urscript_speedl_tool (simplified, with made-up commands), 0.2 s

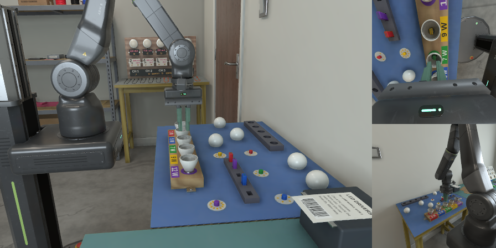R -12 248 806, 0 100 0, -100 0 -7, 11. Base. Camera 1148, -1 29 96, 100 2 0

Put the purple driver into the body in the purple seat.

speedl(in_tool([0.041, -0.045, -0.074, 0.00, 0.00, 0.00]), a=5)
rq_move(203)
set_base([0.000, 0.000, 0.00])
